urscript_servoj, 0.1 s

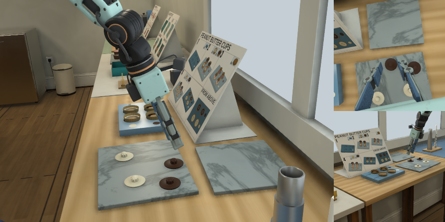R joints -1 23 -29 117 33 27 -38, 505 -189 91, 32 -8 -94, -24 -97 0, 45. Torso joints 320. Camera 149 -833 436, 44 82 -36, 87 -49 -5
servoj([-0.0156, 0.3999, -0.5007, 2.0411, 0.5713, 0.4710, -0.6566])
rq_move(172)
set_torso([0.320])

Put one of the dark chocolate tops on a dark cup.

servoj([-0.0006, 0.4134, -0.4835, 2.0446, 0.5885, 0.4549, -0.6733])
rq_move(198)
